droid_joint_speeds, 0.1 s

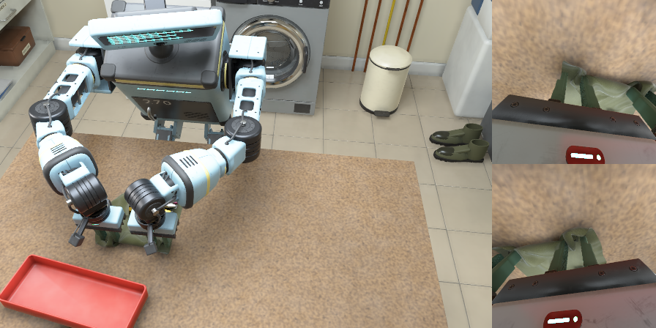R joints 129 4 -92 48 101 -98 -135, 627 -53 24, -15 0 -99, -1 -100 1, 25. L joints 128 9 -89 52 98 -99 -136, 629 83 23, -16 0 -99, 0 -100 0, 25. Torso joints 280. Base. Camera 1291 380 995, -71 -8 -70, -12 99 1

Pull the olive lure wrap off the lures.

[0.02, 0.05, 0.01, 0.11, -0.01, 0.03, 0.06, 0.78, 0.02, 0.00, 0.01, 0.01, 0.01, -0.02, 0.01, 0.77, 0.000, 0.000, 0.000, 0.00]
